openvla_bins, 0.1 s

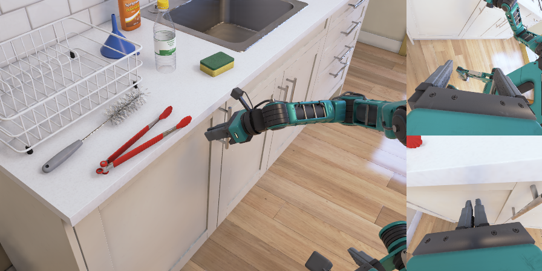R 24 -4 1096, -76 22 61, 41 -56 72, 9. L 202 224 611, -2 0 100, 83 -56 2, 94. Camera 1539, 2 -76 -65

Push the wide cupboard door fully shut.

138 135 122 127 128 126 121 128 128 128 128 128 128 255
